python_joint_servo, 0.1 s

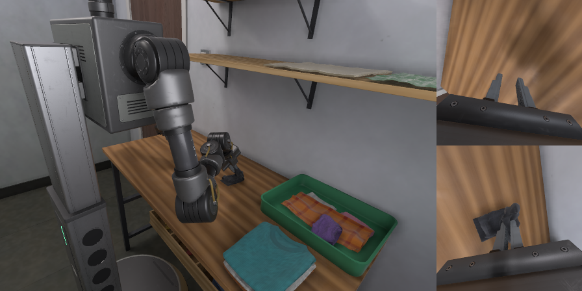R joints 0 18 -31 118 9 -76 -58, 466 -185 65, 58 6 -82, 82 -10 57, 7. L joints 20 32 -68 129 49 -103 -57, 397 183 101, 37 0 -93, -92 -18 -36, 30. Torso joints 849. Base. Camera -249 -751 585, 66 62 -41, 70 -71 5
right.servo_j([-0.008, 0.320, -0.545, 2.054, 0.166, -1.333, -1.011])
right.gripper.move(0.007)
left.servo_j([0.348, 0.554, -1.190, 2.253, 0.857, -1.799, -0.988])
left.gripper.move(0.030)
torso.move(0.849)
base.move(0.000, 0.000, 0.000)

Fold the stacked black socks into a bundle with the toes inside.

right.servo_j([0.053, 0.466, -0.859, 2.046, 0.522, -1.211, -1.083])
right.gripper.move(0.006)
left.servo_j([0.344, 0.555, -1.188, 2.253, 0.861, -1.796, -0.994])
